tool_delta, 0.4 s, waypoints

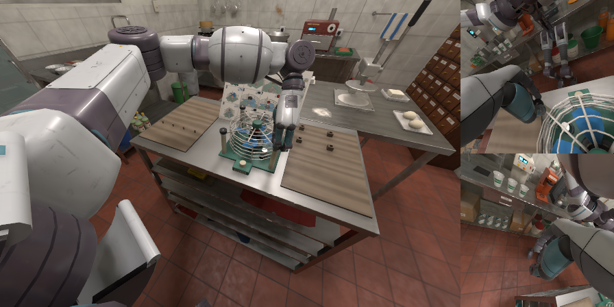R 637 207 -65, 0 100 0, -76 0 -64, 36, tips 21 30 153, 30 86 155, 6 86 155. L 163 348 404, 1 100 -1, 10 1 100, 14, tips 28 -41 152, 30 -79 154, 5 -73 153. Base. Head 45 45. Camera 491, 0 70 71, 100 0 0

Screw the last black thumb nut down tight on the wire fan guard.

R500501499500500500501t499500500i500500500m500500500 L501500499500500525486t486469486i500526490m501508496 B500500500 E499500
